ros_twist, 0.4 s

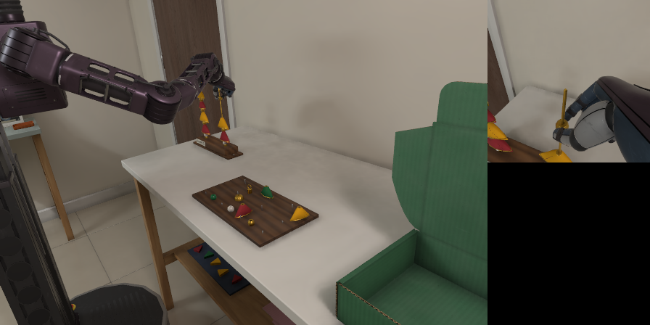R 617 20 222, -3 57 -82, 99 10 3, 4, tips 14 27 105, 13 51 106, 5 37 55, -8 35 49, -18 34 44. Base. Camera 110 -1112 458, 42 83 -38, 87 -48 -9

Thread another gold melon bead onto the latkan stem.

twist: {linear: {x: -0.001, y: 0.000, z: -0.129}, angular: {x: 0.00, y: 0.00, z: 0.00}}
gripper: {position: 0.000}
thumb: {thumb_x: 0.000, thumb_y: 0.000, thumb_z: 0.000}
index: {index_x: 0.000, index_y: 0.000, index_z: 0.000}
middle: {middle_x: 0.000, middle_y: 0.000, middle_z: 0.000}
ring: {ring_x: 0.000, ring_y: 0.000, ring_z: 0.000}
little: {little_x: 0.000, little_y: 0.000, little_z: 0.000}
cmd_vel: {linear: {x: 0.000, y: 0.000}, angular: {z: 0.000}}
